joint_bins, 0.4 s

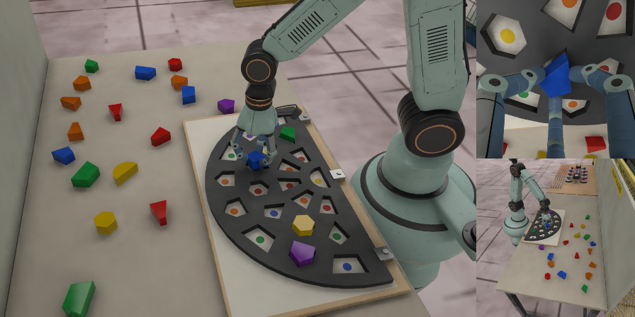R joints 20 8 126 6 42 -80, 342 -114 61, -1 4 -100, 57 82 3, 33, tips 0 -22 146, 21 13 146, -22 13 146. Torso joints 308. Base. Camera 576 585 742, -19 -70 -69, -97 24 2

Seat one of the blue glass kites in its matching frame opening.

128 133 130 129 120 127 33 128 128 128 128 128 128 128 128 128 128 128 128 128
